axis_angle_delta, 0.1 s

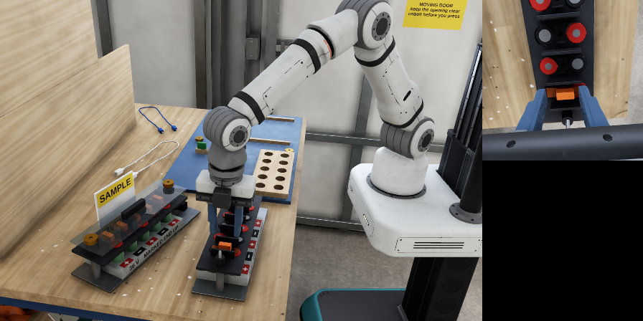R 549 332 120, 1 0 -100, -98 22 -1, 40. Camera 550 1066 667, -4 -88 -47, -100 3 2

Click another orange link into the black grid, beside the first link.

position: 0.1 -4.5 1.9; gripper: 4.4
